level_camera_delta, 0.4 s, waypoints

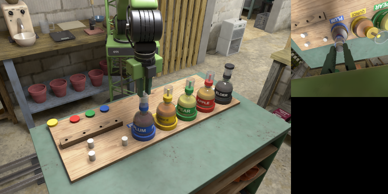R 4 444 642, 0 100 -1, 84 0 54, 21. Base. Camera 638, 1 58 82, 100 -2 0

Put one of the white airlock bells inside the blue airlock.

R500500500500500500515 B500500500
